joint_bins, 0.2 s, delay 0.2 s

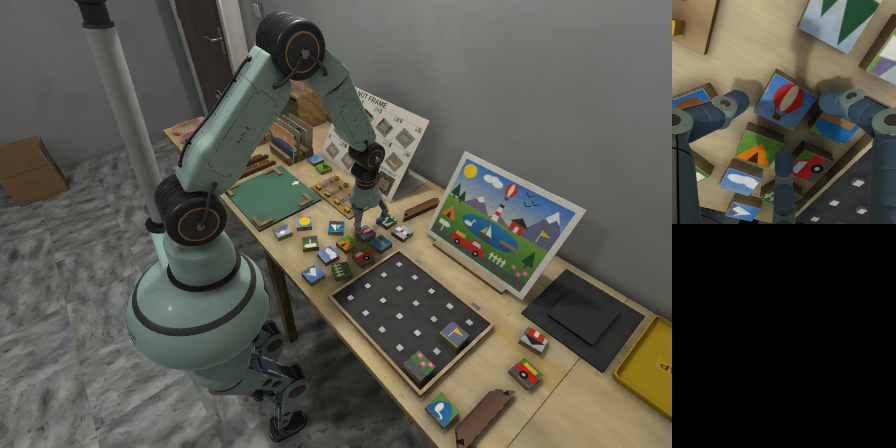R joints -1 33 114 -1 25 89, 437 8 59, 1 0 -100, 5 -100 0, 66, tips 0 -41 147, 35 20 146, -36 21 146. Torso joints 295. Base. Camera -41 -633 805, 37 63 -69, 85 -53 -4

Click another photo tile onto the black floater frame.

128 129 128 128 127 128 118 128 128 128 128 128 128 128 128 128 128 128 128 128
